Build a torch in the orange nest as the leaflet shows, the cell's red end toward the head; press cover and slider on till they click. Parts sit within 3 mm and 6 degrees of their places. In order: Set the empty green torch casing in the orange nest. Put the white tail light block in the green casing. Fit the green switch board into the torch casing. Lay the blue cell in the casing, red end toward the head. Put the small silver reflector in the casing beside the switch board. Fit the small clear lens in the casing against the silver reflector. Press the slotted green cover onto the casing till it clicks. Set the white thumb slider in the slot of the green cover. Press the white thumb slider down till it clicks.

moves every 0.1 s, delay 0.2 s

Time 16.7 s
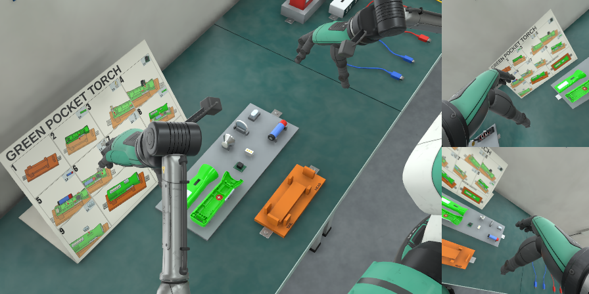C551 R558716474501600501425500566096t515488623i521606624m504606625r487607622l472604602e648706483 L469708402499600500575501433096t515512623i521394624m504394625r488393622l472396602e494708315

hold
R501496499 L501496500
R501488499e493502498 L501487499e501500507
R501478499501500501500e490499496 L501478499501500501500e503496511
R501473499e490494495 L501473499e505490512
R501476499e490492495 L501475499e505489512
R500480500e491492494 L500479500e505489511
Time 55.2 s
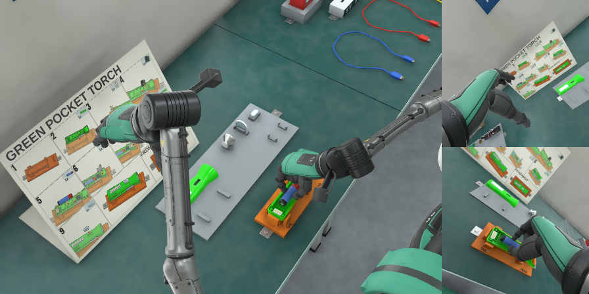C551 R543772436494600501418495557006t515531625i516562626m507545563r490543556l478542551e636724471 L469693402500600500575500433096t515512623i521394624m504394625r488393622l472396602e498702324

R500494500t500491500i499508500r500500503l501497503
R500491500m500499507r500499504l501497504
R500487500i500505500m500499504r500499503l501499505
R500485501m499500506r500497504
R497487504m499500505r500498504l501499503
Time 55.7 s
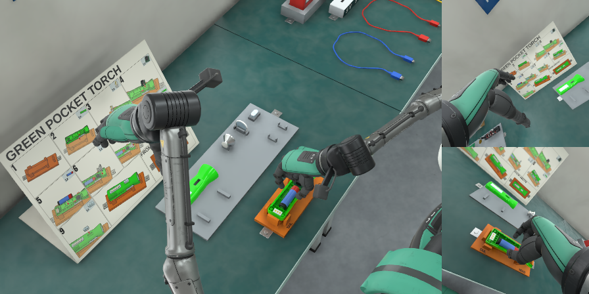C551 R543769436494600501418495557018t515523624i515570625m507544568r490542560l478539554e636723471 L469693402500600500575500433096t515512623i521394624m504394625r488393622l472396602e498702324

R492492510m500500502r500498503l500500502
R484497519m500500502r500500502l500500502
R478498527m500500502r500500502e492492503
R473498533e489491503
R471499537501501500500r500501501e488493501
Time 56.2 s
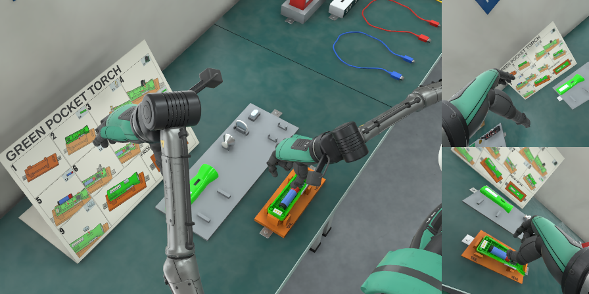C551 R539765440494600501418495557020t515522624i515571626m506543572r490539564l478539558e635721472 L469693402500600500575500433096t515512623i521394624m504394625r488393622l472396602e498702324

R470499538
R470500538
R470504537
R470508537501500500500
R472511536
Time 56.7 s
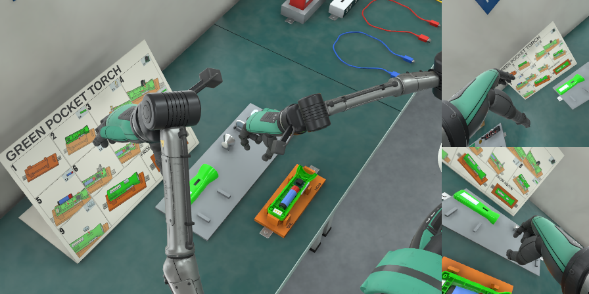C551 R523765461495600501418495558020t515522624i515571626m506543574r490540566l478539559e628718472 L469693402500600500575500433096t515512623i521394624m504394625r488393622l472396602e498702324

R475512532e481498494
R482510523
R489506514
R496503506
R499501502
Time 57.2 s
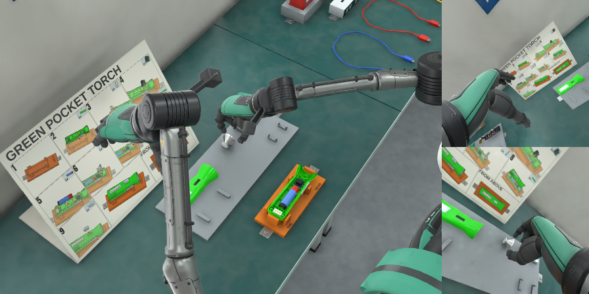C551 R510770476496600501418496557020t515522624i515571626m506543574r490540566l478539559e618717469 L469693402500600500575500433096t515512623i521394624m504394625r488393622l472396602e498702324

hold
R500500500
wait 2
R497504499t500505500i500495500
R495509498
R495513498t500505500i500495500
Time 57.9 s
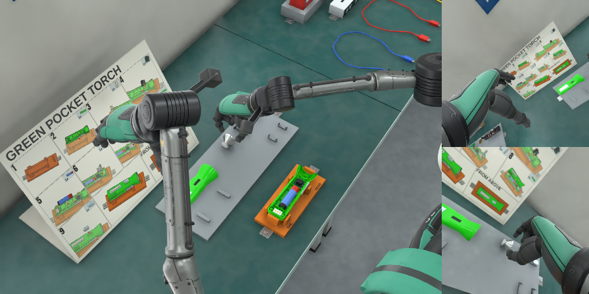C551 R509771477495600502418495558020t515522624i515571626m506543574r490540566l478539559e617717469 L469693402500600500575500433096t515512623i521394624m504394625r488393622l472396602e498702324

R496513499t500504500i500494500
R497511499t500504500
R499508499t499504500i500494500
R500505500t499504500i500494500
Rt500499500i501494500
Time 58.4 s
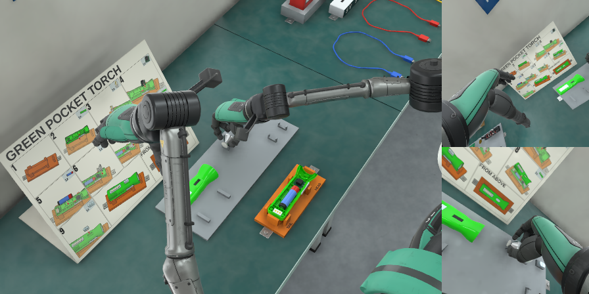C551 R507777477496600502418495558009t516529624i516563626m506543574r490540566l478539559e614720467 L469693402500600500575500433096t515512623i521394624m504394625r488393622l472396602e498702324

Rt501504499i501496499
Rt501508498i501492497m500500497r500500497l501500498
Ri501493497
Rm500500497r500500497l501501497
Rt502507498i501496498m500500497r500500497
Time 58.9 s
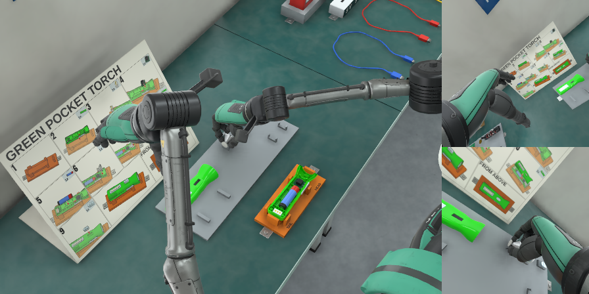C551 R507778477495600502418495558005t514531624i516559626m506544573r490541565l479539559e614720466 L469693402500600500575500433096t515512623i521394624m504394625r488393622l472396602e498702324

Rt502508498i500497499m500500497l500500498
R500501500t501506498i500496499m500500497r500500497l500500498
R500499500
R500497500t501505499m500500497r500501498l500501498
R500494500
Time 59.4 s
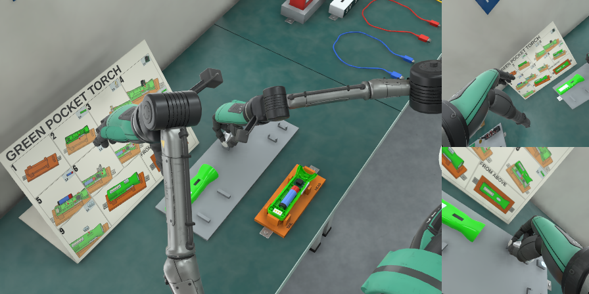C551 R507777477495600502418495558001t515533624i516556624m506544568r490540560l479540555e614720466 L469693402500600500575500433096t515512623i521394624m504394625r488393622l472396602e498702324

R500489500t500503500i500498500r500501499
R500485500t500502500r500501500
R501482500m500500501r500500501l500500501
R506482496m500500502
R513482492501500500500r500500501e512492509
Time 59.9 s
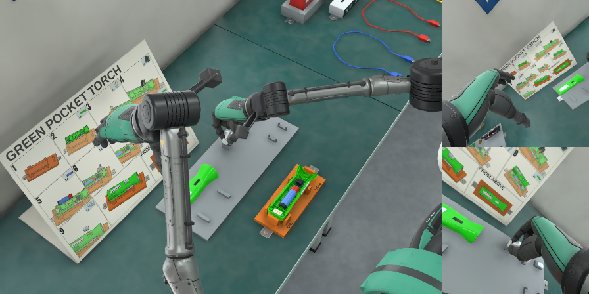C551 R507774477495600502418495558002t515533624i516556625m506544566r490541558l478541553e614719467 L469693402500600500575500433096t515512623i521394624m504394625r488393622l472396602e498702324

R525486485501500499500e520494511
R537490478e530497512
R546495473500500499500e536500511
R550498471501500499500t500503499i501497499l501500501e538500509
R551500470t500504499i501496498l501500500e537500506
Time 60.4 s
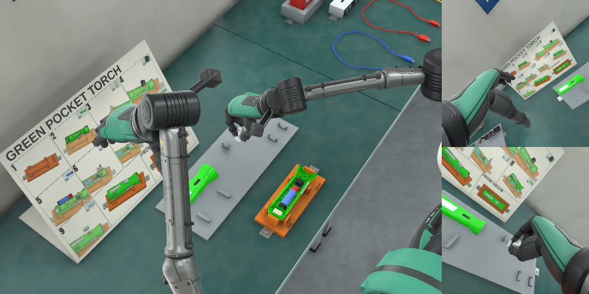C551 R517765471496600503418495558002t515533624i516556625m506544567r490541560l478541554e623716472 L469693402500600500575500433096t515512623i521394624m504394625r488393622l472396602e498702324

R550501469500500498500i501495498m500500499r500500499e535500504
R547501471500500498500t500505498m500500498l500500499e531499503
R543501474r500501498l500500499
R532502481500499498500m500501498l500500499
R520503488t501505499
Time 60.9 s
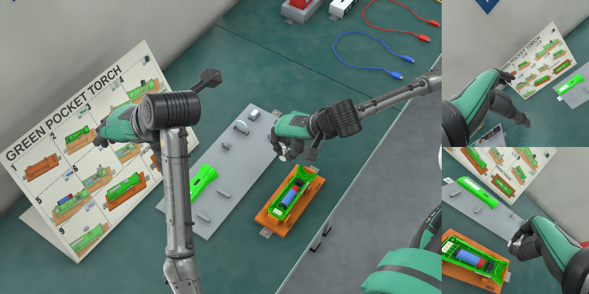C551 R542765456497600506419494558002t514533624i517556625m506544567r490541559l479541554e642716475 L469693402500600500575500433096t515512623i521394624m504394625r488393622l472396602e498702324

R509504494500500499500
R503504498t501503500i500498499
Rt501502500m500499501r499499501l500500501
R500502500500500499500m500499502
Rm500499502r500499502
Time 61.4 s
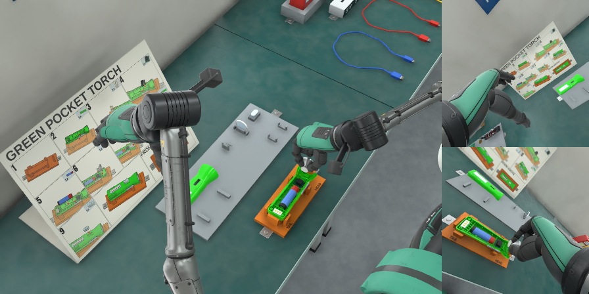C551 R552766450498600506418495557002t514533624i516556625m506545565r490542558l478541553e648716475 L469693402500600500575500433096t515512623i521394624m504394625r488393622l472396602e498702324

Rt500503499m500500502l501500501
hold
hold
hold
R500503500
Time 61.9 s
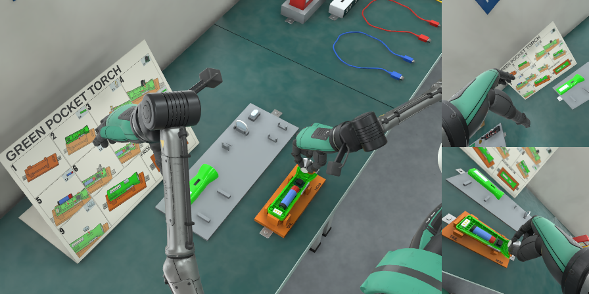C551 R552767450499600506418495557002t515533624i516556624m507544567r490541560l479541554e648716475 L469693402500600500575500433096t515512623i521394624m504394625r488393622l472396602e498702324

R500507500500500501500
R501510499
R501510500501501500500
R500508500
R500507500
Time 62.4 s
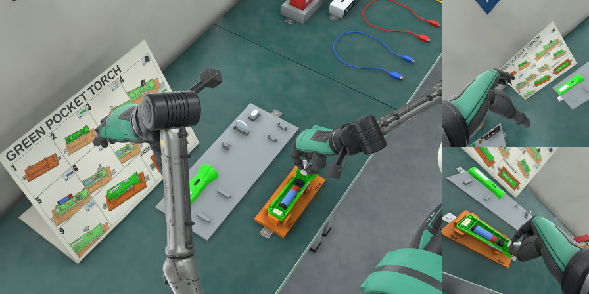C551 R552769450498600506418495557002t515533624i516556624m506544568r490541560l479541554e649717474 L469693402500600500575500433096t515512623i521394624m504394625r488393622l472396602e498702324

hold
hold
hold
R500500500
Rt500501500i500498500
Ri500499500
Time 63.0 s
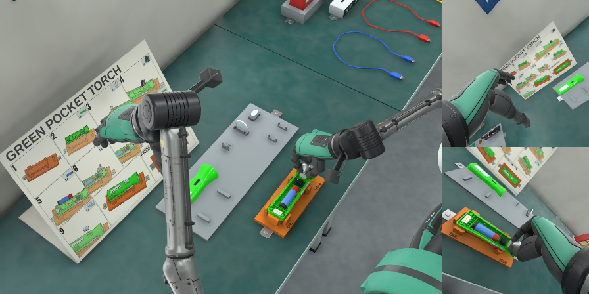C551 R552772450498600507419494558002t515533624i516556625m506544568r490541560l479541554e648719474 L469693402500600500575500433096t515512623i521394624m504394625r488393622l472396602e498702324

Rt500499500i500501500
hold
Rt500497500i500502500
Rt500497500i500503500
Rt500493500i499508500m500500501r500500501l500500501
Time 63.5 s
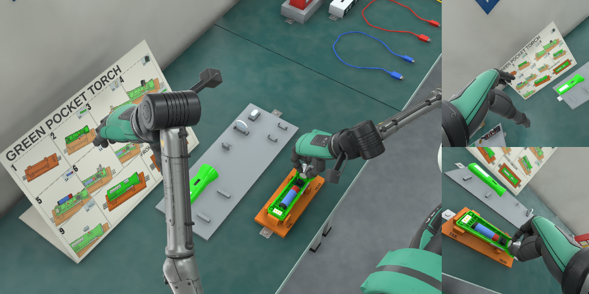C551 R552772450498600507419494558003t514532624i516557625m506544568r490541560l479541554e648719474 L469693402500600500575500433096t515512623i521394624m504394625r488393622l472396602e498702324

Rt501486500i499513500m500500502r500500502l500500502
Rt501479500i499515501m500500502r500499503
Rt501477500i500518501m500500502r500499503l500500502
Rt500484500i500519500m500500502r500499503
Rt500505500i500501500m500499504r500500503l500499503
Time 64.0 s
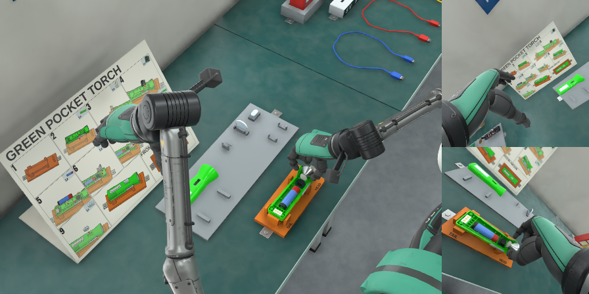C551 R552772450498600507419494558024t515518624i515571625m507544570r490541562l478541556e648719474 L469693402500600500575500433096t515512623i521394624m504394625r488393622l472396602e498702324

R500497499t500515500i500489499
R500494500i500489500
R500489500t500512500i500490500
R500484501t500509500i500490500
R497485504501494500500t500508500i500495500
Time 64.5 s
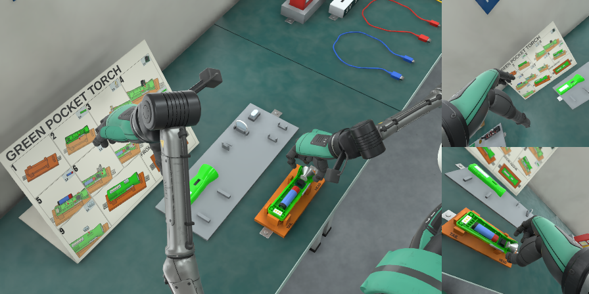C551 R552772450498600507419494558028t515516624i515575625m507543574r490540566l478540559e648718474 L469693402500600500575500433096t515512623i521394624m504394625r488393622l472396602e498702324

R493490507504487499500t500503500i500496500e502487505
R486494516507478498500t500503500
R479496524509470498500t500502499i500495499r500500499
R474497531511466499500t499500500i500499500r499500500
R472499534512465500500t500502500i500497500
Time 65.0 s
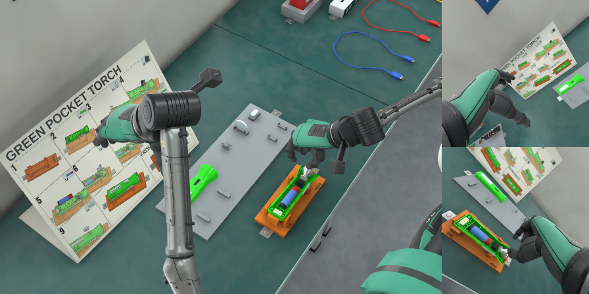C551 R549765454498599512410493542012t515527624i515566626m507543574r490540566l478540560e649713476 L469693402500600500575500433096t515512623i521394624m504394625r488393622l472396602e498702324

R471500535511465501500t501507498i501493498m500500498r500500498l501500498
R471500536511466503500t500501500i500501500m500501500r501500500l501499500
R474501534510469505500m500500501e486485504
R477501531508472505500r500500501l500500501
R479501530508475505500
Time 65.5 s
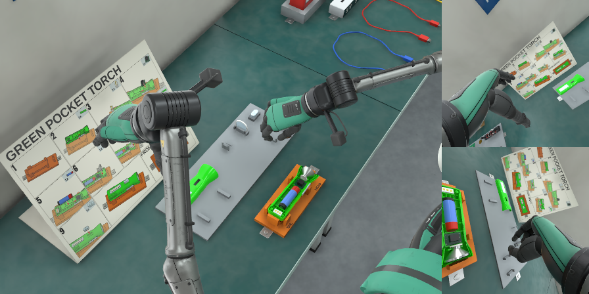C551 R534765471487595527402492480004t516533623i516560624m507543573r490540565l479539559e646707478 L469693402500600500575500433096t515512623i521394624m504394625r488393622l472396602e498702324

R481503527507476505500
R483504524507476505500
R484504521506476506500e480527490
R488503516505478506500e480526489
R493503510503483504500e483517491
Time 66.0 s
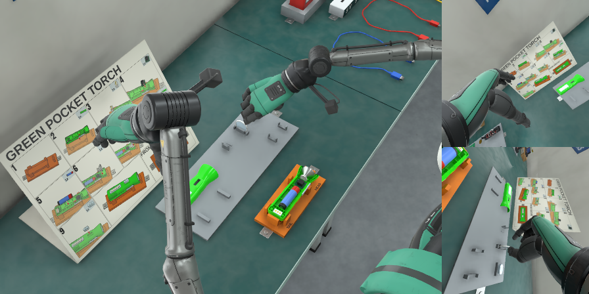C551 R522766485466590527423490437009t515530624i516564625m507543575r490540566l479539560e636707477 L469693402500600500575500433096t515512623i521394624m504394625r488393622l472396602e498702324

R496501505502491503500
R499500501501497501500
R500499500
R500499500
hold
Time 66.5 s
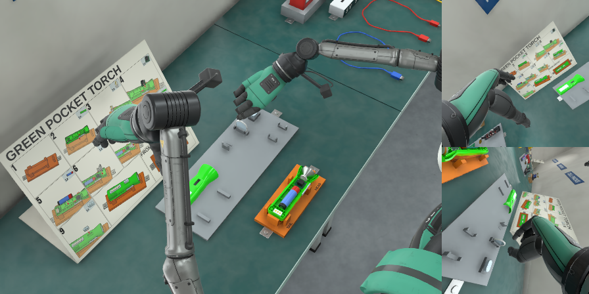C551 R518767490453586521442488419009t515530624i516564625m507543575r490540566l479539560e630715474 L469693402500600500575500433096t515512623i521394624m504394625r488393622l472396602e498702324

hold
R501505498500499500500t500504500i500496500
R502510495t500505500i500495500
R502514494500499500500i500495500
R501514496t500504500i501495500
R501513498t500504500i501495500
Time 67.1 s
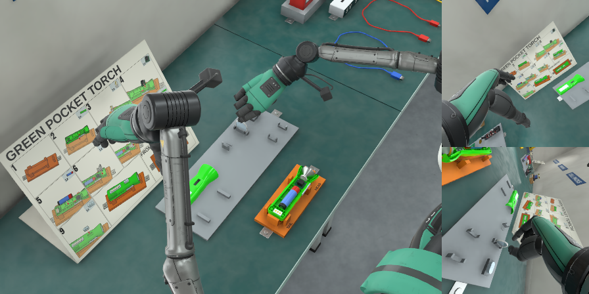C551 R518770489453586521443488419003t515533624i516560626m507543575r490540566l479539560e630716473 L469693402500600500575500433096t515512623i521394624m504394625r488393622l472396602e498702324

R501510499t500504500i501495500
R500506500t500504500i500495500
Rt500504500i500495500
Rt500501500i500497499
Rt500505498i501493497m500500498r500500498l500500498
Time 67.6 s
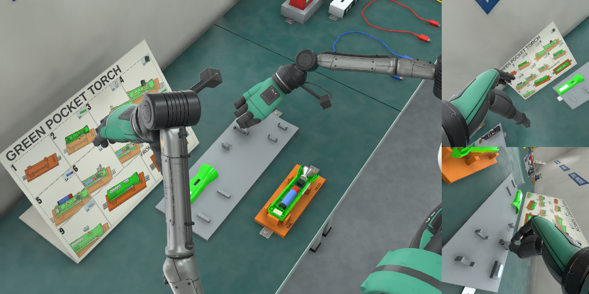C551 R519775488453586521443488419000t515538624i516554626m507543575r490540566l479539560e629719472 L469693402500600500575500433096t515512623i521394624m504394625r488393622l472396602e498702324

Ri501496498m500500497r500500497
Rm500500497r500500497l501500497
Rt501506498m500500497r500500497
Ri500498499m500500497r500500497l501501498
R500499500
R500496500m500500497r500501498l500501498
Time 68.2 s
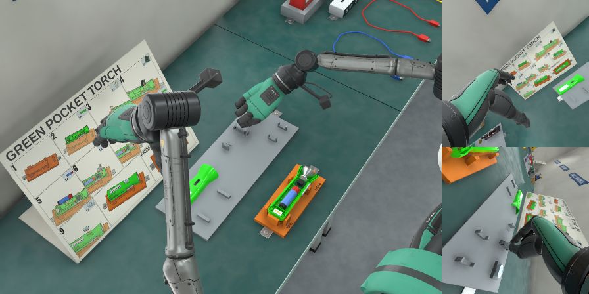C551 R519775488453586521443488419000t515537625i517551625m507543571r490540562l479539556e629719472 L469693402500600500575500433096t515512623i521394624m504394625r488393622l472396602e498702324

R500492500
R500486500
R501482499
R505477496498500498500
R510476490496500495500e509484508
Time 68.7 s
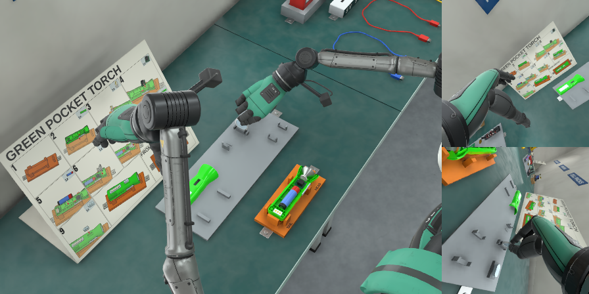C551 R519772488453586521443489419000t515537625i517550625m507543567r490541560l479541554e630718473 L469693402500600500575500433096t515512623i521394624m504394625r488393622l472396602e498702324

R519478481494500492500e515483509
R528484472492500490500e522486507
R535491466491500489500e527490505
R538495463491499488500e526490504
R540499462491499488500
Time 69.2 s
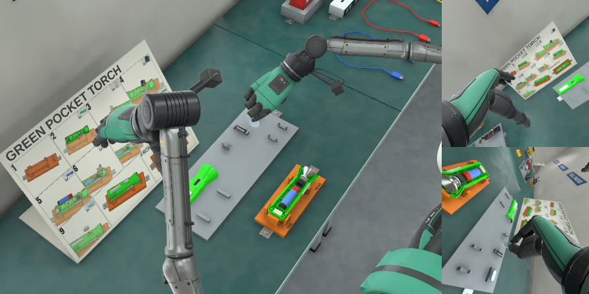C551 R526762480462592514442489420000t515537625i517550625m507543567r490541560l479541554e637711476 L469693402500600500575500433096t515512623i521394624m504394625r488393622l472396602e498702324

R539499463491500488500
R537500465491500488500
R533500468492500488500
R524500476493500490500
R515500485495499492500
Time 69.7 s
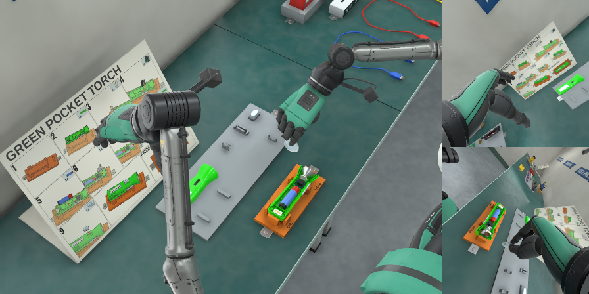C551 R547761461482598500439489421000t515537625i517550625m507543567r490541560l479541554e650707477 L469693402500600500575500433096t515512623i521394624m504394625r488393622l472396602e498702324

R506500493497499495500
hold
R500500500499500500500
hold
hold
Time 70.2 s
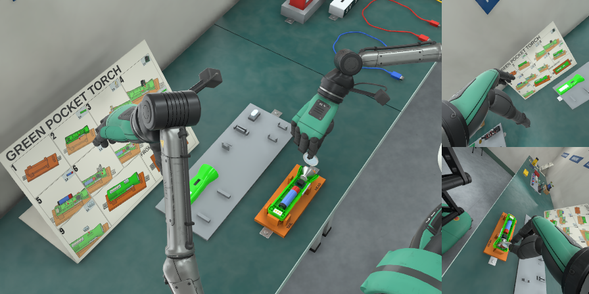C551 R555761453494600493439491421000t515537625i517550625m507543567r490541560l479541554e652706477 L469693402500600500575500433096t515512623i521394624m504394625r488393622l472396602e498702324

hold
hold
Rt501508498i500499499m500501499r499501499
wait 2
R501501497502501499500
R502504495504502498500e500495501
R502507495504502498500
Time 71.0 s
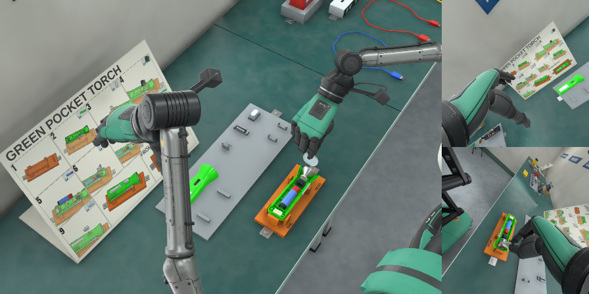C551 R555761453494600492439490421000t515537625i517551625m507544566r490541559l479541554e653706477 L469693402500600500575500433096t515512623i521394624m504394625r488393622l472396602e498702324

R500509497
R499511498
R499511499
R500510499
R500509500
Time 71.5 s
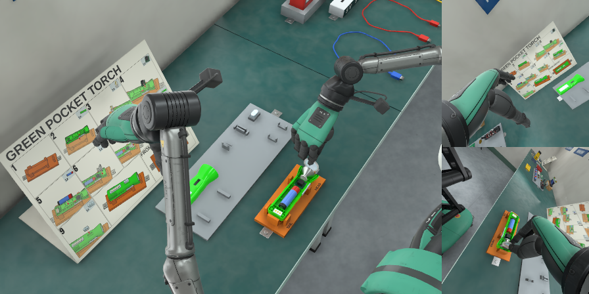C551 R555765452496600497437495423000t515537625i517551625m507544566r490541559l479541554e652706477 L469693402500600500575500433096t515512623i521394624m504394625r488393622l472396602e498702324

R500506500
R501503500
R501501501
hold
hold
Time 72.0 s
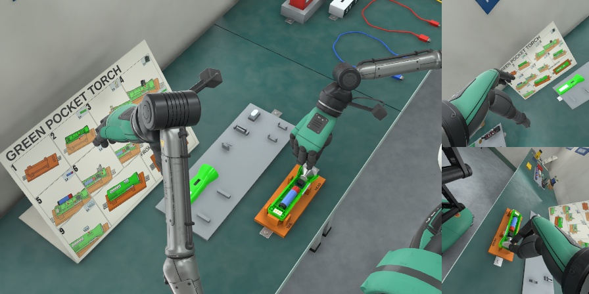C551 R555769452496600497437495423000t515537625i517551625m507544566r490541559l479541554e652708477 L469693402500600500575500433096t515512623i521394624m504394625r488393622l472396602e498702324

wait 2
Rt500504499i500499500
Rt500499500i500501500
R500500500
Rt500498500i500501500
Rt500499500i499504501
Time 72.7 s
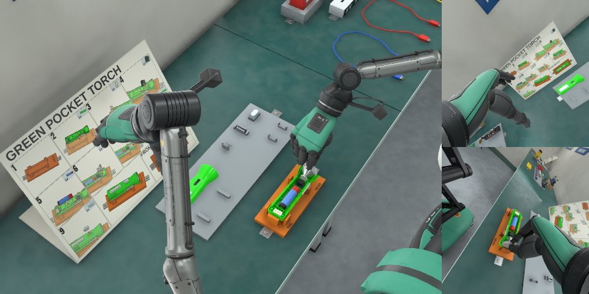C551 R555769452496600497437495423000t515536625i517551626m507544566r490541559l479541554e652708477 L469693402500600500575500433096t515512623i521394624m504394625r488393622l472396602e498702324

Rt500498500
Rt500493499i497518501m500499503r500500502l500500502
Rt500494499i498513500m500499505r500500503
Rt500498500i499507499m500500506r500500504
Rt500502500i500500499m500500502l500500502
